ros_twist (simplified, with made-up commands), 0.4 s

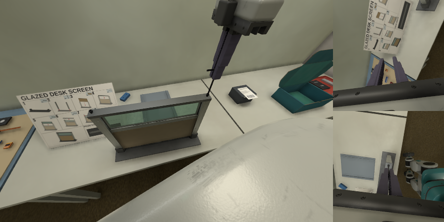R 333 -309 399, 1 0 -100, -96 26 -1, 4. L 441 376 358, 64 -12 -76, -76 -20 -61, 27. Base. Head -28 50. Camera 138 -36 583, 57 -30 -77, -47 -88 0

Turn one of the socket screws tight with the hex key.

right_twist: {linear: {x: -0.001, y: 0.001, z: 0.002}, angular: {x: -0.01, y: -0.02, z: 1.97}}
right_gripper: {position: 0.000}
left_twist: {linear: {x: 0.000, y: 0.000, z: 0.000}, angular: {x: 0.00, y: 0.00, z: 0.00}}
left_gripper: {position: 0.027}
cmd_vel: {linear: {x: 0.000, y: 0.000}, angular: {z: 0.000}}
head: {pan: 0.00, tilt: 0.00}
